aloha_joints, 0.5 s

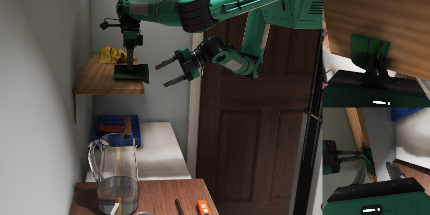R joints 0 12 -47 119 -39 -68 -39, 503 -51 354, 89 0 -46, -46 -1 -89, 60. L joints 68 -3 -79 64 59 -101 -115, 618 -77 381, 0 21 -98, 1 -98 -21, 12. Torso joints 938. Base. Camera 639 1175 618, -10 -95 -30, -99 10 2
[1.181, -0.055, -1.375, 1.119, 1.034, -1.770, -2.011, 0.11, 0.006, 0.215, -0.815, 2.075, -0.680, -1.186, -0.676, 0.55, 0.938, 0.000, 0.000, 0.000]

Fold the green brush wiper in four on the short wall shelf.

[1.179, -0.060, -1.377, 1.110, 1.033, -1.768, -2.014, 0.20, 0.006, 0.207, -0.821, 2.065, -0.693, -1.181, -0.670, 0.55, 0.938, 0.000, 0.000, 0.000]
